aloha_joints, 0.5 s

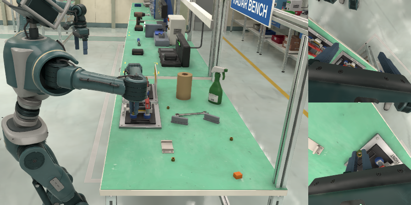R joints 84 50 -92 115 -96 86 -142, 409 -192 954, 0 -1 -100, -45 89 -1, 13. L joints -15 127 37 123 -51 84 -132, 328 256 1162, 0 0 -100, 0 100 0, 110. Torso joints 430. Base. Camera -307 -1458 1619, 50 77 -39, 84 -54 3
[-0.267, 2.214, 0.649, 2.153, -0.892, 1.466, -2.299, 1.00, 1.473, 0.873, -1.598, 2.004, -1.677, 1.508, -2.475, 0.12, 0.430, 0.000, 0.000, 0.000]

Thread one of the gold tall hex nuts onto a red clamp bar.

[-0.267, 2.214, 0.649, 2.153, -0.891, 1.466, -2.299, 1.00, 1.502, 0.545, -1.565, 1.740, -1.643, 1.548, -2.557, 0.00, 0.430, 0.000, 0.000, 0.000]
